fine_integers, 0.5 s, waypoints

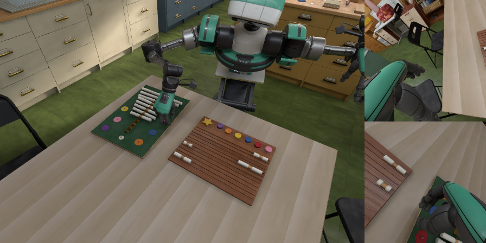R 561 -275 91, -18 7 -98, 95 -24 -19, 18, tips 15 30 125, 24 63 126, 7 63 126, -10 40 66, -22 39 59. L 454 366 318, 0 0 -100, -98 -18 0, 96, tips 15 12 123, 21 -106 124, 4 -106 125, -13 -107 122, -28 -104 102. Base. Camera 1214 -52 760, -69 -17 -70, -26 97 2
56073,-27495,9137,-23475,-18222,1530,1786,1482,3021,12473,2362,6287,12594,658,6327,12563,-963,3996,6581,-2157,3889,5945,45393,36643,31783,24179,-20054,31,9600,1510,1201,12308,2106,-10567,12423,400,-10621,12530,-1251,-10690,12154,-2811,-10442,10219,0,0,0

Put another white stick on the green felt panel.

61008,-8382,9020,-24587,-18618,355,1790,1475,3029,12474,2363,6305,12598,656,6321,12566,-967,3987,6583,-2137,3884,5940,45397,36645,31783,24171,-20053,40,9600,1511,1201,12308,2106,-10567,12423,400,-10621,12530,-1251,-10690,12154,-2811,-10442,10219,-4,-1,1
